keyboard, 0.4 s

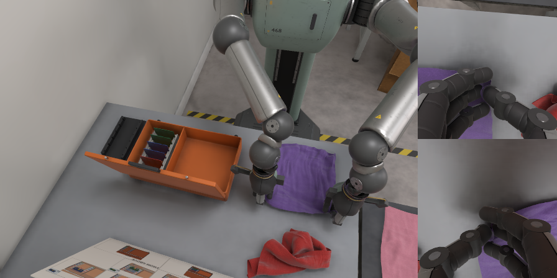R 94 853 349, 4 100 -6, 29 5 96, 0, tips 0 -4 143, 23 1 144, 0 12 148, -23 1 144. L 298 853 287, -6 100 -1, -29 -3 -96, 0, tips 0 4 142, 23 -4 144, 0 -11 147, -23 -3 144. Base. Camera 896, -7 83 55, 100 9 0

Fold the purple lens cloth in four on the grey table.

R> r4 w2 L> d1 r5 w2
